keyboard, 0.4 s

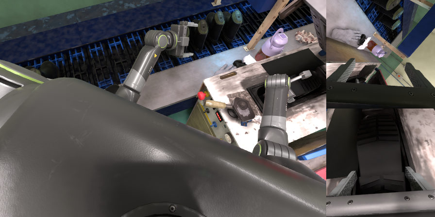R 572 656 351, 68 69 24, 34 -1 -94, 104. L 128 530 533, 74 47 48, 7 -77 64, 108. Camera 886, 0 93 36, 100 0 0

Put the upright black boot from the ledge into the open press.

R> a20 r42 s7
